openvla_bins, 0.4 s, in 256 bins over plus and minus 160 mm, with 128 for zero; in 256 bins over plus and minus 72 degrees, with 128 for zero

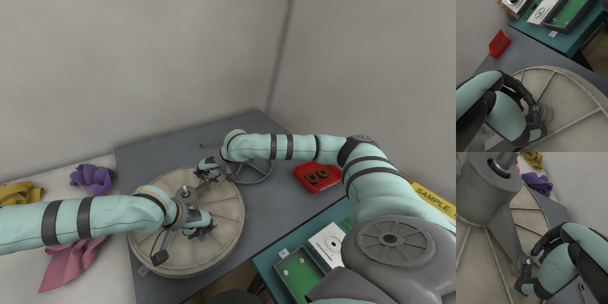R -72 97 617, -5 73 68, -96 -22 17, 11, tips 15 23 91, 15 56 91, 6 37 62. L -73 222 483, -6 74 67, -90 26 -36, 2, tips 15 -28 90, 16 -48 91, 5 -36 57. Base. Head -30 38. Camera 561, 5 -73 -68

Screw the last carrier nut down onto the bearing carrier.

128 128 128 128 128 128 35 128 128 128 128 128 128 128 128 128 130 129 128 124 191 186 0 127 133 130 127 122 131 128 128 128 128 128 128 128 128
